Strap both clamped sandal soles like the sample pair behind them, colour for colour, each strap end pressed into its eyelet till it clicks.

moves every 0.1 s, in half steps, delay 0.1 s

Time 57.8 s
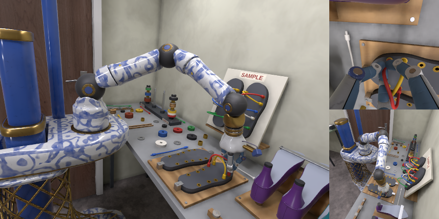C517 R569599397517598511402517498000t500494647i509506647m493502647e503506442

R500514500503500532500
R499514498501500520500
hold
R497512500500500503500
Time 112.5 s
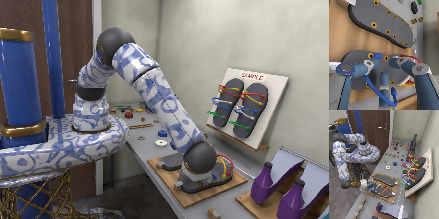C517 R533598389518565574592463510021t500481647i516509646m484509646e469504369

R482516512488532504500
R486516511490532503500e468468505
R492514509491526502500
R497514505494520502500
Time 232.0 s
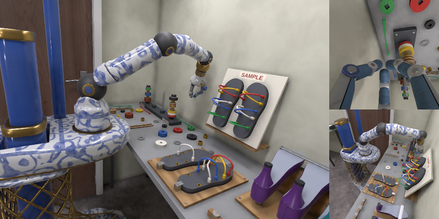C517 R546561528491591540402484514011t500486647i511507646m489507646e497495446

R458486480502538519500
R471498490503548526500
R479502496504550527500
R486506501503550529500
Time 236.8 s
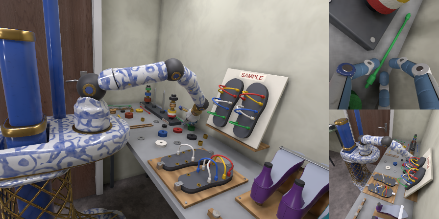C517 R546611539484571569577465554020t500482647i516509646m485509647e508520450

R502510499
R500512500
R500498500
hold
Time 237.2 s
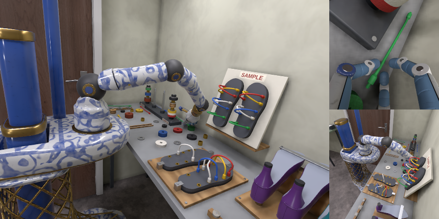C517 R546612539484571569577465554019t500484646i516509646m485509646e508521450

Rt500498501
R500500500
hold
hold
Rt500505500i496498500m504498500
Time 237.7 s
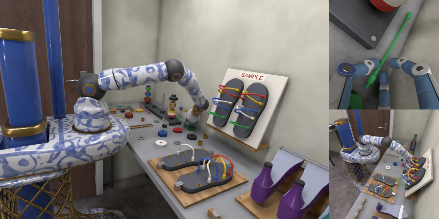C517 R546611539484571569577465554020t500482647i516509646m485509646e508520450

R500502500502500499500
Rt500505500i496497500m504497500
R500502500t500505500i496497500m504497500
R500502500t500505500i496497500m504497500
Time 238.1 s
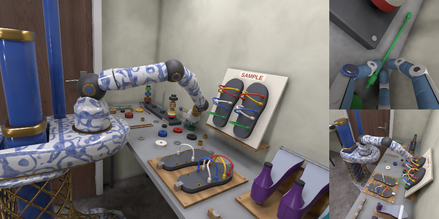C517 R546612539485571569576464554011t500487647i512507647m488507647e508521449

R500502500t500505500i495498500m504498500
Rt500506500i495498500m505497500
R500498500t500507499i495497500m506497499
R500484500t500507499i495497500m506496499
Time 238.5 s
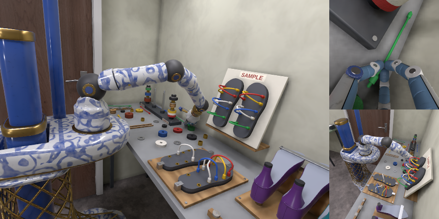C517 R546612539485570569576464554003t500491648i507505647m491506648e508521449

R500466500t500508498i495496499m502498498
R500442500t500507498m504497498
R500426500t500519489i480488486m522486485
R500412500t500531477i466480467m536477467
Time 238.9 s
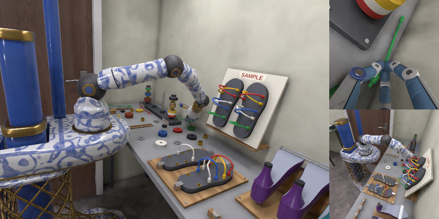C517 R546604539485571569576464554001t500493649i505504648m491507649e507516449

R500408500t500539466i459475450m543473450
R500410500i461475452m543473451
R500422500t500538468
R500434500
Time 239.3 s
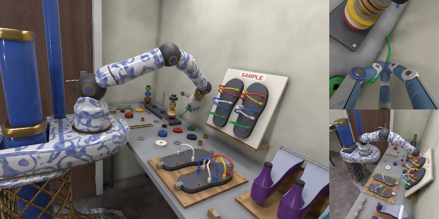C517 R546585539485571569576464553000t500495648i502504647m493506648e502505448

R498448501
R500470500
R500490500
R500500500501500502500
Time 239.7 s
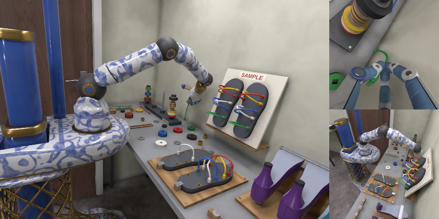C517 R546576539485571569576464554000t500495648i502504647m493506648e499499448

R500500500
hold
hold
hold
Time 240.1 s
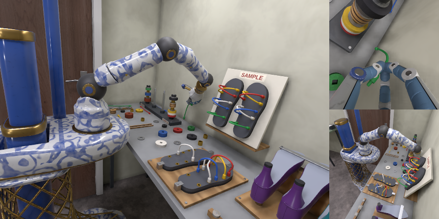C517 R546577539484570569577464553000t500495648i502504647m493506648e500500447

hold
hold
hold
hold
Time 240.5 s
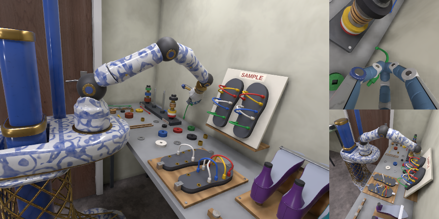C517 R546577539484570569577464553000t500495648i502504647m493506648e500500447

R481492477
R460482455
R443476433
R434478425500498500500
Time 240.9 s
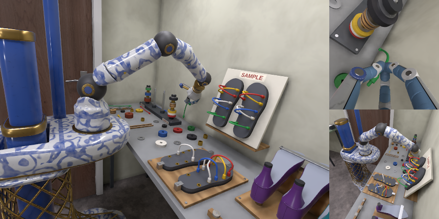C517 R541574533485570570577464553000t500495648i502504647m493506648e497495443

R430480418497496497500
R429482416494490492500
R429486419490480485500
R431490425485470476500
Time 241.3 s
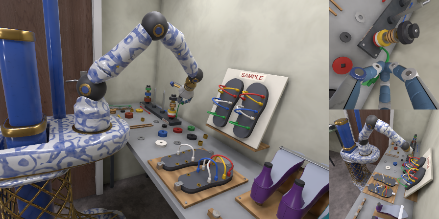C517 R527571516486572567573462557000t500495648i502504647m493506648e487481431

R437494430483464473500
R445494439483462473500
R451496447483462473500
R455496451481462474500
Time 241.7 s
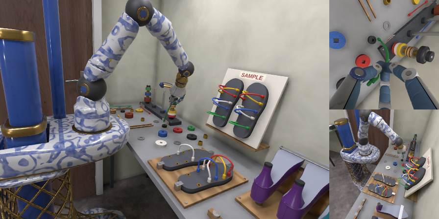C517 R514570502486582555548457576000t500495648i502504647m493506648e473471427

R459498456481460477500
R464498459482460478500
R467498463481458480500
R468498467481458480500
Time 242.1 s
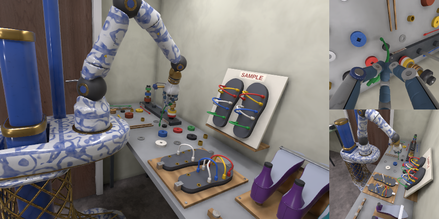C517 R506569493488590541518461590000t500495648i502504647m493506648e462465429

R470500470480458482500
R473500470482458484500
R476500473481458487500
R477500478480458488500
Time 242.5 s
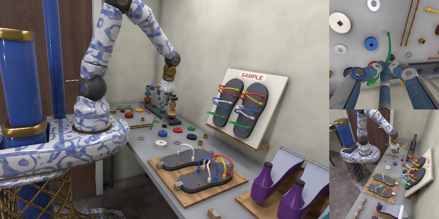C517 R500570486490596525485473595000t500495648i502504646m493506648e454462431

R478500479480458491500
R480500482480458491500
R482502481481456492500
R485502484482456494500
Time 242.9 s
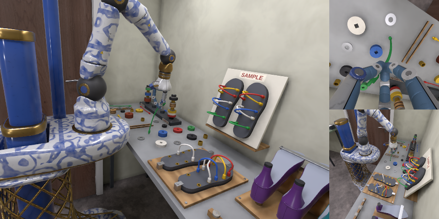C517 R496570481492599508455489589000t500495648i502504646m493506648e450461434

R485502484479456496500
R484502487479456496500
R486504489480456501500
R487506490480456501500
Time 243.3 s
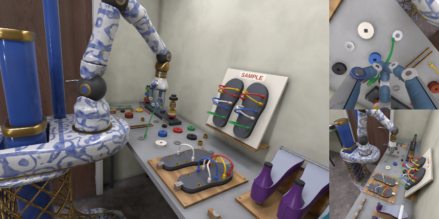C517 R493570478494600492429501570000t500495648i502504646m493506648e449461435

R490506490480458504500
R488506492478458505500
R489508493478458508500
R491510495478458508500
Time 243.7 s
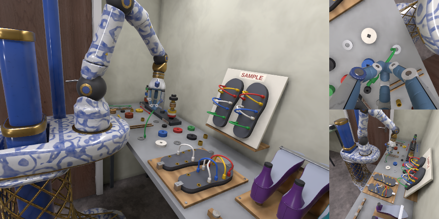C517 R490572475496597476411507545000t500495648i502504646m493506648e454462437

R492512496479458509500
R492512496479458512500
R493514495477460513500
R493514498477460513500
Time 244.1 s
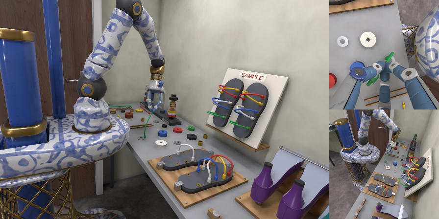C517 R489574474498592460401504514000t500495648i502504646m493506648e461465440

R494516499477462516500
R494518502477462519500
R497522503478464521500e555540530
R495524504478464521500
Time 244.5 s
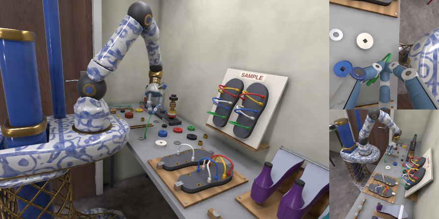C517 R488577473500584446401492487000t500495648i502504646m493506648e471471446

R497526505476464522500
R496528508478466523500
R500538516479470522500
R501552523482476520500i462476454
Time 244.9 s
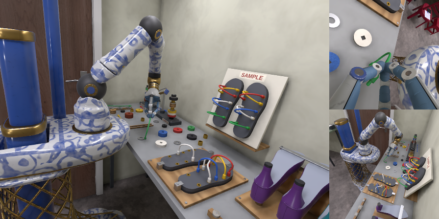C517 R487582474502575433410473466000t500495648i502504646m493506648e481481454

R500572538489486512500
R499584550
R501588551
R502584547
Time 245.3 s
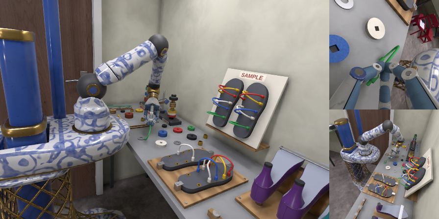C517 R488598483503570428416463461000t500495648i502504646m493506648e490496467

R502572534
R501556523
R500532510
hold
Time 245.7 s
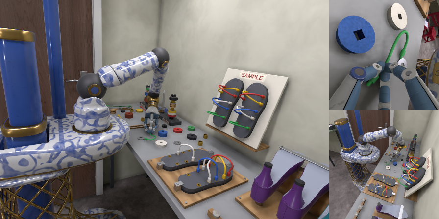C517 R488611489503570428415464461000t500495648i502504646m493506648e492510477

R500500500
Rt500536470i464476457m541475455
Rt500532476i468479467m537477465
Rt500530478i469480469m535478468
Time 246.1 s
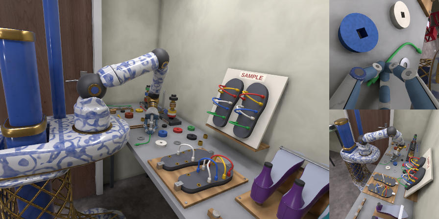C517 R488612489503570429415464461000t500495648i502504646m492506648e492510477

Rt500531477i469480468m536478466
Ri468479467m537477465
Rt500532476i467479466m537477464
Rt500531477i469480468m536478466
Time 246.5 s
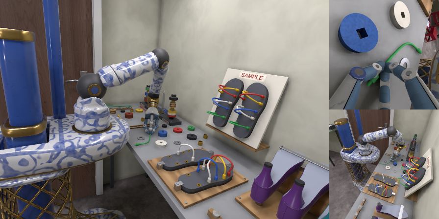C517 R488612489503570429415464461000t500494648i502504647m492506648e492510477

Rt500519486i480486481m525484479
Rt500499495i501498495m505496494
Rt500488498i513505500m493503498
Rt500488499i514507501m491505499
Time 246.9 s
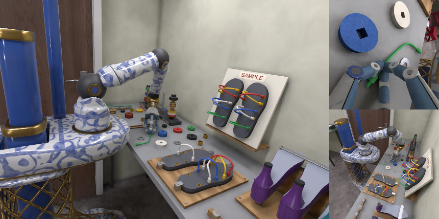C517 R488612489503570429415464461000t500491647i504503644m491505646e492510477

Rt500489500m491506500
Rt500491501m495503501
Ri502501501m498501501
Rt500497501i497499499m501499500
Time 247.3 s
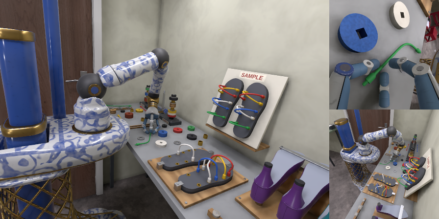C517 R488612489503570429415464461021t500482645i516509646m484510646e492510477

R500500500t500506498i488493494m510494495
R500490500t500514495i480488488m519489489
R500466500t500517492i479488486m521488486
R499446496502504499500t500494504i510506505m492505505e497464474
